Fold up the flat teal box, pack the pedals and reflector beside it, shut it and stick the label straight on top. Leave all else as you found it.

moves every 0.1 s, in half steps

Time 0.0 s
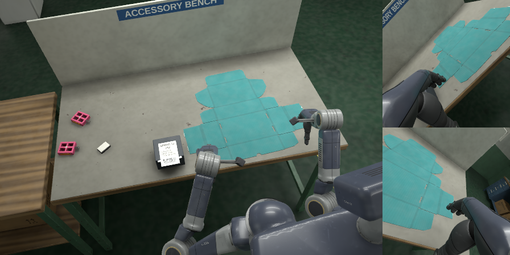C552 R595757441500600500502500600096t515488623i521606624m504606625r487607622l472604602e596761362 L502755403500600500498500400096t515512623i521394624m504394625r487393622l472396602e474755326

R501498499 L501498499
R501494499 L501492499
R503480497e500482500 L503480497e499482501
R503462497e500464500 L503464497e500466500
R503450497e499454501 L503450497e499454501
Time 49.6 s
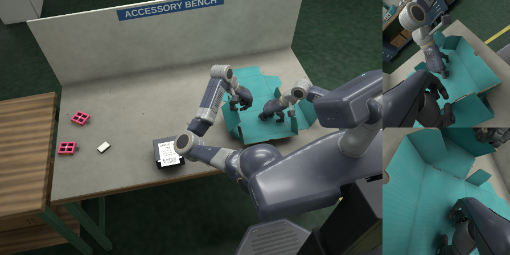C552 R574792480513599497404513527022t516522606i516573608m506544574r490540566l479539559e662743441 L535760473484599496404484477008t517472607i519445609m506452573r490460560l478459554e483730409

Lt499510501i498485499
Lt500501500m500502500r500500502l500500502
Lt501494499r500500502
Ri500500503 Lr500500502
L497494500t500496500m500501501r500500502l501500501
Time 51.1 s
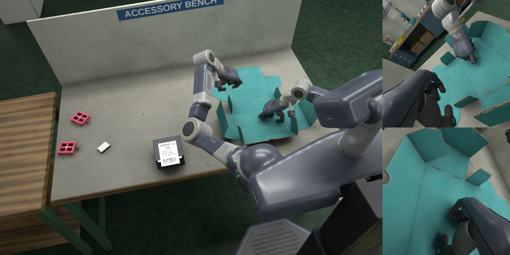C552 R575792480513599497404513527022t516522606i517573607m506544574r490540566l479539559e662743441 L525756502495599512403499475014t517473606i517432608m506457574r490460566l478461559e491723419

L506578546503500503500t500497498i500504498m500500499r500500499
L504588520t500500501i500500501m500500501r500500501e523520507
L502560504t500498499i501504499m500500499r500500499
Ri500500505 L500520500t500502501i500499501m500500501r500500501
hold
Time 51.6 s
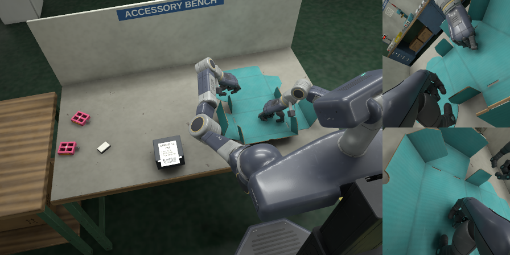C552 R575792480513599497404513527022t516522606i517573607m506544574r490540566l479539559e662743441 L525772508495599513403498475010t517471606i518435607m506457573r490460566l479461559e497725423

hold
L503518500t500496500i500503500
Ri500499504 L503534500t500496499i500504499m500500499r500500499
L504532498t500497500i500503500m500499500r500500499
L503522497t500497500i500505500r499500500
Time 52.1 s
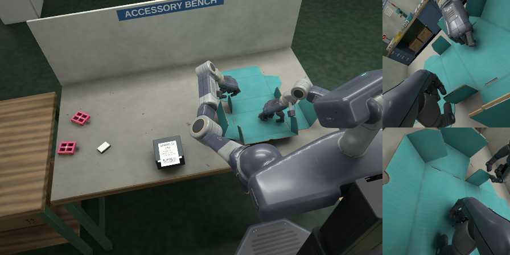C552 R574792480513599497405513527022t516522606i517573608m506544574r490540566l479539559e662743441 L526777508494599513403498475007t517469606i518437608m506457574r490460566l479461559e498727422

Ri500500504 L501514499m500500501r500500501
L503508500i500505500
Lt500497500i500505500
Li500505500
Lt501497500i501505500
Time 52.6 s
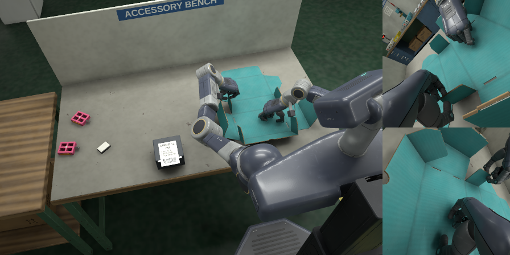C552 R574792480513599497405513527022t516522606i517573608m506544574r490540566l479539559e662743441 L526779508494599513403498475001t517466606i518443608m506457574r490460567l479461559e498728422

Lt500497500i501506499
Lt500497500
L503498497499500504500t500497500
L512486487498498517500t501497497i501505497m500500499r500500499
L521474474500496530500t502489492i503512491m500500497r500500497l500499498
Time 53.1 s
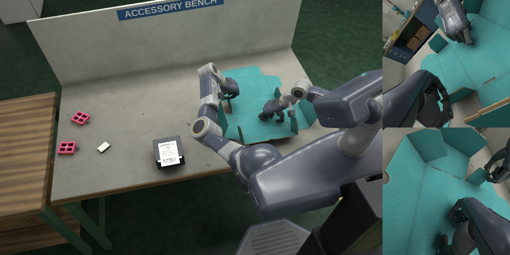C552 R574792480513599497405513527022t516522606i517573608m506544574r490540566l479539559e662743441 L526779508492599512403495475000t517463607i519447608m506457574r490460567l479461559e498728422

L524474462502496534500t503481486i504518485l500500497
L521478457503498532500t503480486i505519485m500500497r500500497l501500497
L518482454504500522500t503479486i505520484m500500497r500500497l501500498
Ri499502504 L516478450506504511500t502480486i505521484m500500497r500500497l501499498e469504475
Ri499504504 L515488448507504507500i505521483m500500497r500500497l500500498e467510468
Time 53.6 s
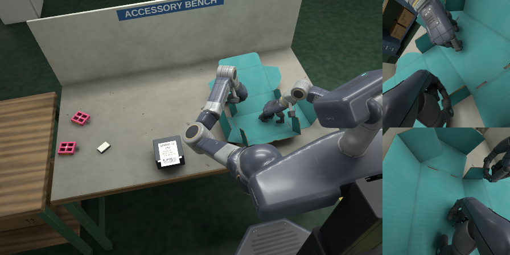C552 R574792479513599496404513526019t516522606i518568606m506544574r490540566l479539559e662744441 L530774495466593516408471473000t519461607i519448609m506457569r490460562l479460556e490730416

Ri498507505 L513498450507502504500m500500497r500500497l500500498e473518464
Ri497510506 L512510451507500501500e478526461
Ri496512506 L512520451507500501500t501480484m500500497r500499497l500499498e483530460
Ri496513506 L512534451506502503500e487534461
Ri496514506 L508546456503502503500e491536462
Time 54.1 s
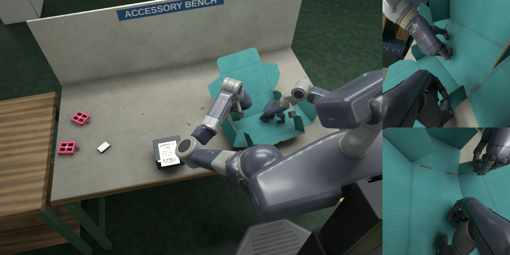C552 R575792479514599496404514525019t516522606i518566606m506544574r490540566l479539559e662743441 L533774485465590525409473470000t519463607i519448608m506457566r491459558l479460553e483736405

Ri496515507 L499542472i505520484m500499498r499499498l500499499e496528472
R506518505i496516507 L492536488e499516483
R502496507498506493500i496517507 L491530498e500508492
R496470507498508496500i496517506 Li504519487m500499499r500498499l500499499e500506494
R494444503500506500500i497513503 L493524502497502503500
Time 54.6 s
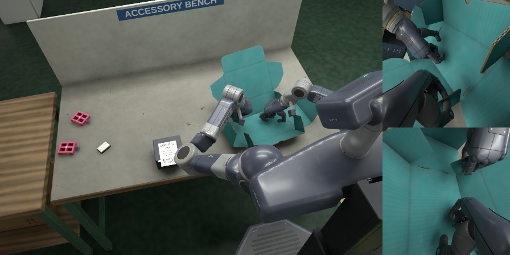C552 R576789479515599496405516528026t516522606i515581612m506544574r490540566l479539559e662742442 L533778480465590527409473470000t518465606i520450606m506455563r490458556l478459551e482739401

R497422497502500507500i500498498
R505410488503494514500i502490496
R513410482504488520500i502489496e536486493
R522424476504486522500i501493497e543496480
R531444469500484524500
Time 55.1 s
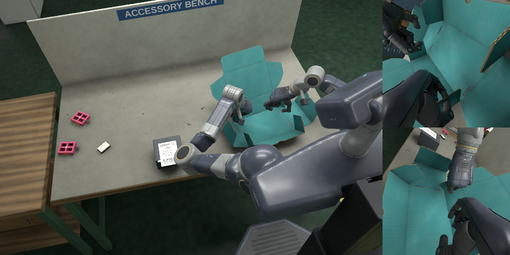C552 R577767476501600499402501522023t516521606i516574608m506544574r490540566l479539559e669739441 L533778480465590527409473470000t518465605i520450606m506455562r490457556l478458551e482739401

R541468458496480526500
R547484451494480527500
R550492445494480527500
R551496444494480527500
R551496447494480527500e520542418
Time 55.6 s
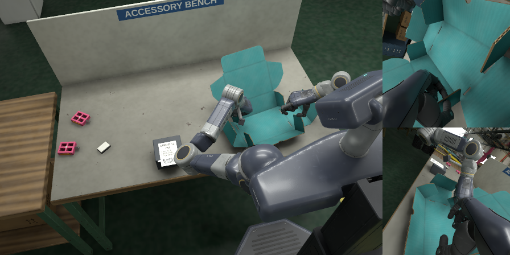C552 R589762462476597494403476505022t516521606i516573608m506544574r490540566l479539559e679751421 L533778480465590527409473470000t518465605i520450606m506455562r490457556l478458551e482739401

R551496447493478529500e513536423
R551498447493478529500e505536426
R546498450494480524500
R527500468495488514500
hold
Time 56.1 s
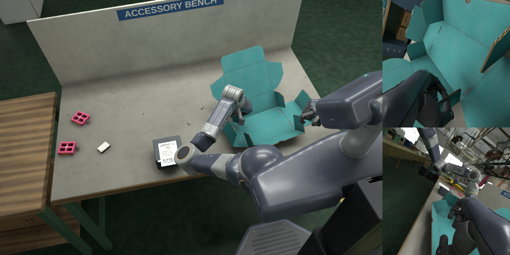C552 R601760449455588485412454490022t516521606i516573608m506544574r490540566l479539559e680759403 L533778480465590527409473470000t518465606i520450606m506455562r490457556l478458551e482739401

R500502500499498499500
hold
L494524497
L498524493497496503500
L504524487497492503500
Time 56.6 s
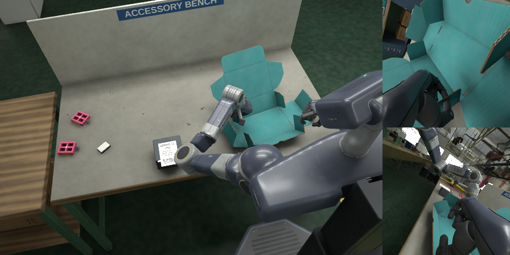C552 R601760449456588484412454490022t516521606i516573608m506544574r490540566l479539559e680759404 L533778480464590526409473468000t518465605i520450606m506454562r490457556l478458551e482740401

L506524481496490502500
L506522478497488500500
R499500499 L506522478499488501500
L505520480497490503500t503478487i505519485
L502516483496494502500
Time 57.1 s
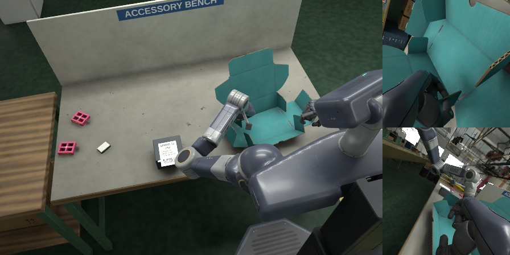C552 R601760449456588484412454490022t516521606i516573608m506544574r490540566l479539559e680759404 L535780475461589523413473459000t519463606i519449608m506454562r490457556l478458551e483742399

Li505520483
hold
hold
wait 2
R498502496
hold
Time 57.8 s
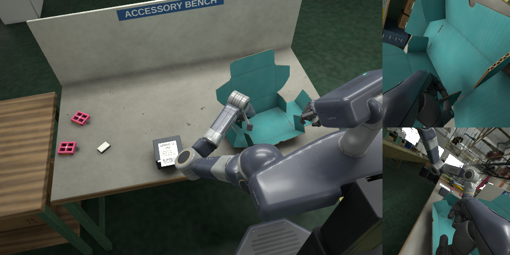C552 R601761449456588484412454490022t516521606i516573608m506544574r490540566l479539559e680759403 L535780475461590522413473458000t519463606i519449608m506454562r490457556l478458551e483743398

hold
hold
L502516489496496502500
L503520481496492502500
L502522477496492502500
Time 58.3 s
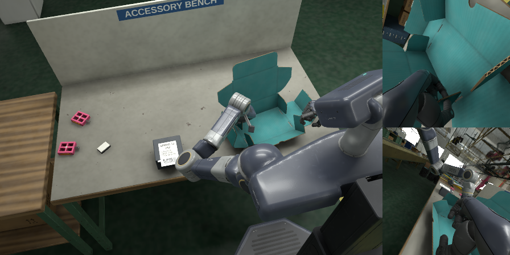C552 R601761449456588484412454490022t516521606i516573608m506544574r490540566l479539559e680759403 L536781473461590520415473454000t519463606i519449608m506454562r490457556l478458551e483744397

L499522480496494502500e499508489
L499518486e498504493
Le500502497
Lt500479487i505520482
hold
Rt501500500
Rt513507503i500506503m500500505r500500501
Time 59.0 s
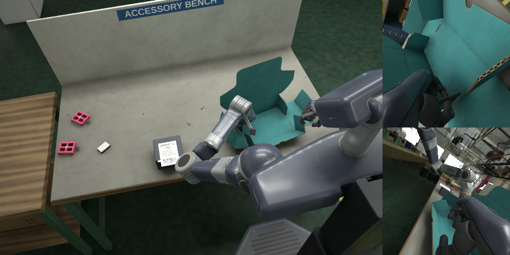C552 R601761449456588484412454490022t516521606i516573608m506544574r490540566l479539559e680759403 L536783471460590520416473453000t520464606i519449608m506454562r490457556l478458551e483745395

Rt537524501i501533508m499511532r499500517l501498505
Rt549544490i502552502m497554551r496527548l497507528
Rt539559475i508558488m498598530r492579547l487541544
Rt509561466i508536485m500599496r493598518l477576526
Rt490544474i508517489r496577488l482573502
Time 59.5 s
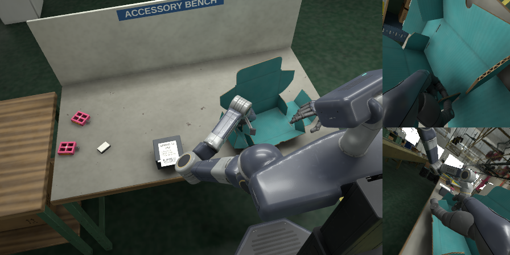C552 R601761449456588484412454490038t572581588i522636604m504631620r483607621l465573605e680759403 L536783471460590520416473453000t520464606i519449608m506454562r490457556l478458551e483745395

Rt489522485i504507493m501521483r500533482l492545484
Rt491507496m500505494r500510491l501514490
R503506500500498500500t495502500r500507493l502508493
R521540498500486500500l502505495
R538578497500476500500
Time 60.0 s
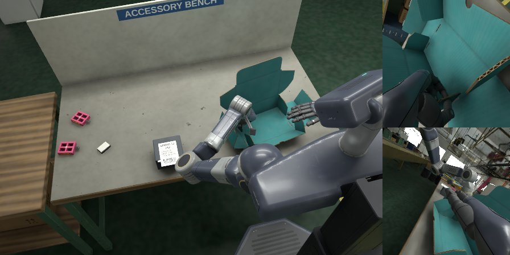C552 R603764449457588482412454486029t557604574i526643597m504653602r483644598l460623586e680760403 L536783471460590520416473453000t520464606i519449608m506454562r490457556l478458551e483745395

R543590501500474500500l500502498e500500503
R537584507500476500500l500502498e502492518
R517564523500484500500
R495544538501492499500l500501498
R480524549l499501498
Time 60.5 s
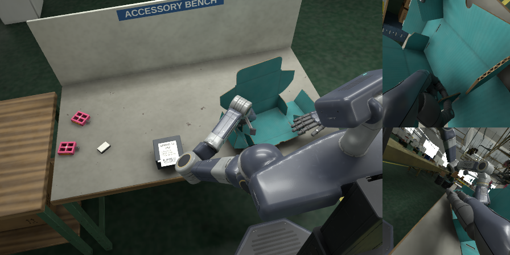C552 R609784454460588474416453471029t556604574i526643597m504653602r483645597l461623585e679759408 L536783471460590519416473453000t520464606i519449608m506454562r490457556l478458551e483745395

R476512556l499500500 Lt499479487i505521481
R473510559
R475508561e482472567
R476504559498500496500l499500500e482468565
R477502555500500494500l499501498e476470559
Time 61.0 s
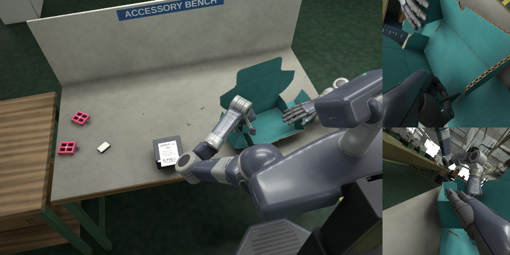C552 R603786470461588474416454470029t556604574i526643597m504653602r483645597l460624585e674752425 L536783471460590519416473453000t519464606i519449608m506454562r490457556l478458551e483745395

R480502549500500492500l500501498e473472554
R484506545501500490500e474470549
R485510540502500489500t498500501l500501498
R486514536504500487500t497500502l500501499
R488518525504500490500
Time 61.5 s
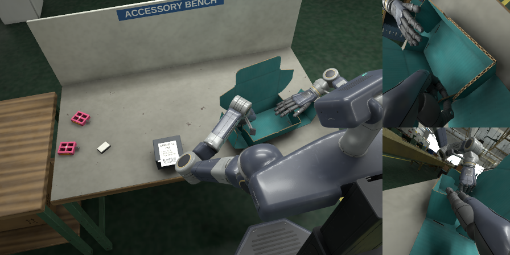C552 R599787482468591475413461469029t557604573i526643597m504653602r483645597l461623585e667745438 L536783471460590519416473453000t519464606i519449608m506454562r490457556l478458551e483745395

R492522512503500494500 L497514497t499484491i504517486
R496522504t497499503l497499500 L499510499t500494497i502506496
R499520501500502494500t498499504 L501498499t500501500i500499500
R500520503 L504474498495502493500t501502500i499498501
Rt499498504l495498502 L508446497495504485500t501502499i497497500
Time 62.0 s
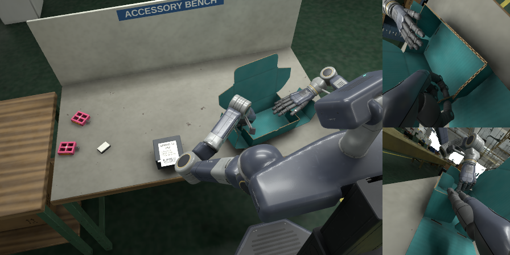C552 R597787484468592477413462467028t554605573i526643597m504653602r483645597l463625583e665744439 L536780470462591518415474453000t518466607i520448608m506454562r490457556l478458551e483744396

R503522497t500498504l495497502 L510416492493504478500t500504501i498496500
Rl495497502 L514400491492504471500t499510501i498485500m500501505r500502504l500502504e485470513
Rt502497504l495496502 L511398488493506466500t497515502i497478500m500501506l500501503e485474508
Rt502497504l495496502 L502406486495506463500t498508502i499492500m500502508r500502507l501502506e488486495
Rl495497501 L483430477498504463500t499505499i499495500m500501507r500500504l500500503
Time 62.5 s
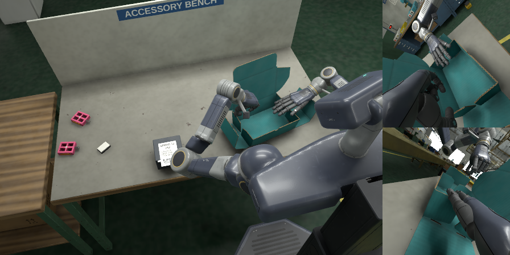C552 R597787484468592478414462467028t554605574i526643597m504653602r483645597l460624584e665744439 L540755467490598515409497458022t517480608i517429608m506456568r490459560l478459554e479739397

Rl495498500 L465458468501502463500t499509504i499492501r500500504l500500503
Rt502497503l495499499 L449484459502502462500t498513511i498481513m500500504r500500502l500500502
Rt502497504l496499499 L437500453505502462500t499518516i499483517r500500502
Rl496499498 L431506451508500461500t501510512r500500502
Rt503497503l497500498 L431508451507500463500t502504505i500496505l501500501
